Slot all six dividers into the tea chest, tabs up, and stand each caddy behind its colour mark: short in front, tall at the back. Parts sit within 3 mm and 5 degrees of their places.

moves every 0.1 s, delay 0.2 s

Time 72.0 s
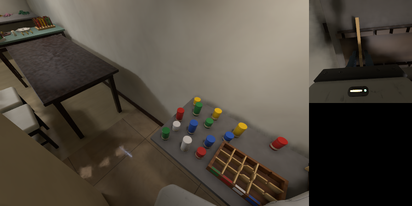C545 R722690300501600500435501424022e641593273

R500500500501500500487
hold
R500499500500500500500
hold
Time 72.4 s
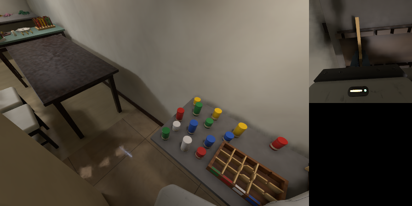C545 R722691300501600501435501424006e641594273

hold
R500495500
R500489500
R500479500
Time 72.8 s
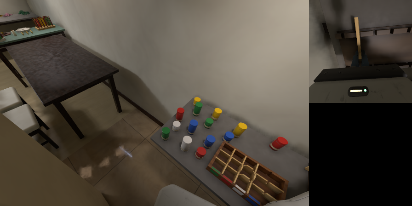C545 R722691300501600500435501424005e641594273

R500472500
R500475500
R499484499
R499493500
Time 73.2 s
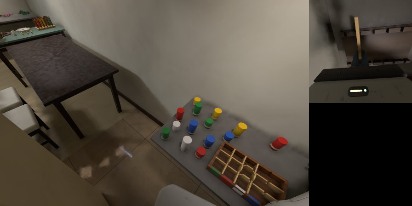C545 R722683300501600501435501424005e640589273

R500497500
hold
hold
R499494500500499500500
